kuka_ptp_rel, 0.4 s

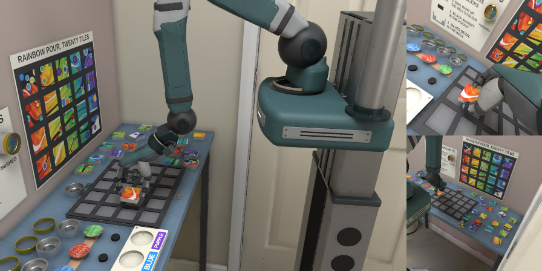R joints -12 54 133 -48 21, 473 118 62, 6 23 -97, 100 -7 5, 25, tips 15 19 124, 15 74 125, 6 45 63. Torso joints 778. Base. Camera 227 899 593, 7 -91 -41, -100 -9 2

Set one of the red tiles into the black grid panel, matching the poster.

PTP_REL {A1 -1.92, A2 2.59, A3 -3.14, A4 0.44, A5 0.26}
GRIP(10.0)
